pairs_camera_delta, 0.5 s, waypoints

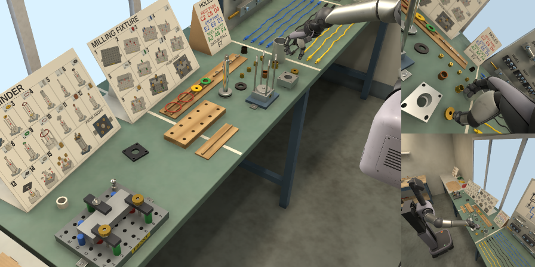R 347 -295 1704, 0 77 64, -67 -47 57, 40, tips 12 13 104, 20 65 105, 6 66 105, -8 34 56. Base. Camera 1819, -1 -76 -65

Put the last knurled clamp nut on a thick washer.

position x=+16 y=+30 z=+49 rotation rx=+0.5 ry=-4.0 rz=-3.3 grip=-1 thumb thumb_x=+0 thumb_y=+0 thumb_z=+0 index index_x=+1 index_y=-1 index_z=+0 middle middle_x=+0 middle_y=+0 middle_z=+0 ring ring_x=+0 ring_y=+0 ring_z=+0 | base forward=+0 left=+0 turn_left=+0.0
